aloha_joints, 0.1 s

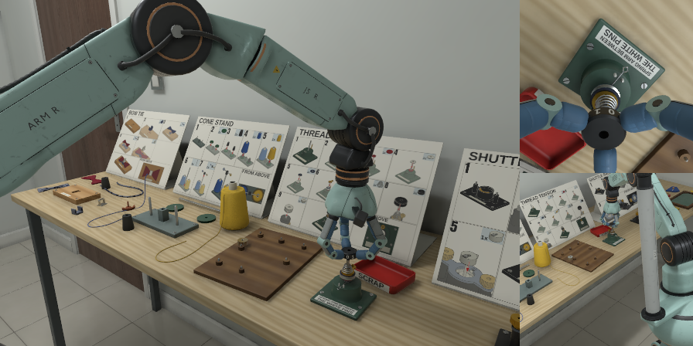R joints 15 43 70 3 59 -124, 576 -162 93, -1 0 -100, -29 96 0, 27, tips 0 -24 132, 18 9 132, -18 9 132. Torso joints 247. Camera 20 -565 459, 62 74 -28, 76 -65 -2
[0.267, 0.745, 1.225, 0.050, 1.024, -2.158, 0.19, 0.000, -0.024, 0.132, 0.018, 0.009, 0.132, -0.018, 0.009, 0.132, 0.247]

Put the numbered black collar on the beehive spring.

[0.267, 0.753, 1.227, 0.050, 1.013, -2.159, 0.09, 0.000, -0.020, 0.131, 0.014, 0.006, 0.130, -0.014, 0.007, 0.131, 0.247]
